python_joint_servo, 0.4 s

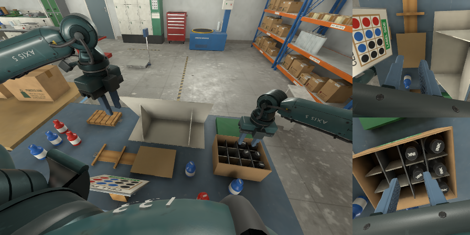R joints 87 25 -100 81 -91 78 -135, 522 -111 145, 1 0 -100, 19 -98 1, 42. L joints 116 82 -96 124 -76 104 -46, 330 348 324, 0 0 -100, 100 0 0, 27. Torso joints 456. Base. Head 23 43. Camera 106 33 589, 67 28 -68, 39 -92 0
right.servo_j([1.526, 0.437, -1.752, 1.408, -1.590, 1.365, -2.357])
right.gripper.move(0.042)
left.servo_j([2.021, 1.435, -1.679, 2.172, -1.331, 1.813, -0.810])
left.gripper.move(0.027)
torso.move(0.456)
base.move(0.000, 0.000, 0.000)
head.move(0.399, 0.749)

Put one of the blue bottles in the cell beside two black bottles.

right.servo_j([1.544, 0.600, -1.772, 1.901, -1.667, 1.374, -1.869])
